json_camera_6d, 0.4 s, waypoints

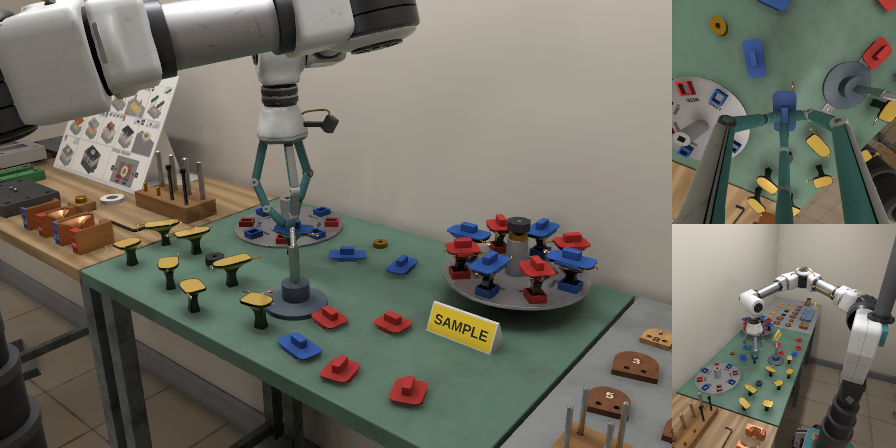R -83 -5 1137, 4 93 36, -64 30 -71, 8, tips 0 -10 199, 11 7 200, -7 4 199. Base. Camera 496, -3 -93 -36
{"arm": {"position": [-0.083, -0.005, 1.137], "rotation": [0.768, 0.203, -0.607, -0.639, 0.296, -0.710], "gripper": 0.008, "thumb": [0.000, -0.010, 0.199], "index": [0.011, 0.007, 0.200], "middle": [-0.007, 0.004, 0.199]}, "base": [0.000, 0.000, 0.000]}

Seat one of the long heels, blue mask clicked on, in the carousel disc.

{"arm": {"position": [-0.134, -0.036, 1.213], "rotation": [0.982, 0.033, -0.185, -0.184, 0.373, -0.909], "gripper": 0.000, "thumb": [0.000, 0.000, 0.196], "index": [-0.003, -0.003, 0.194], "middle": [0.003, -0.002, 0.195]}, "base": [0.000, 0.000, 0.000]}
